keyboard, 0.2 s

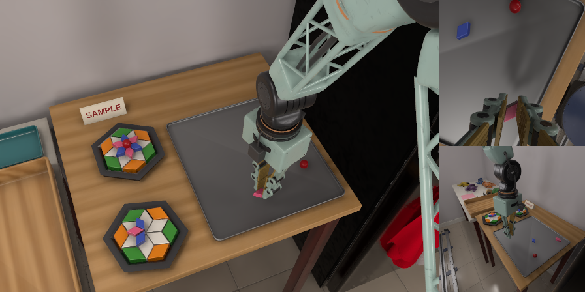R 146 935 568, 1 100 1, 63 0 -78, 17. Camera 1026, 3 81 59, 100 -4 0

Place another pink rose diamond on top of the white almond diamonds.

> a37 s17 e8 x1
